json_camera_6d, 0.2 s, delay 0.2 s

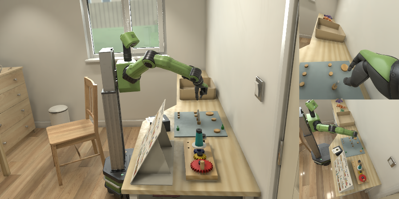R 330 -14 1694, -1 89 45, 68 -32 66, 13, tips 15 28 125, 15 68 125, 7 44 75, -10 40 66. Base. Camera 737, -6 -94 -32
{"arm": {"position": [0.330, -0.014, 1.694], "rotation": [-0.736, -0.315, 0.599, 0.677, -0.324, 0.661], "gripper": 0.013, "thumb": [0.015, 0.028, 0.125], "index": [0.015, 0.068, 0.125], "middle": [0.007, 0.044, 0.075], "ring": [-0.010, 0.040, 0.066]}, "base": [0.000, 0.000, 0.000]}

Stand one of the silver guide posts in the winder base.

{"arm": {"position": [0.329, 0.022, 1.676], "rotation": [-0.528, -0.500, 0.686, 0.849, -0.279, 0.450], "gripper": 0.011, "thumb": [0.015, 0.028, 0.124], "index": [0.015, 0.066, 0.125], "middle": [0.007, 0.044, 0.074], "ring": [-0.010, 0.040, 0.066]}, "base": [0.000, 0.000, 0.000]}
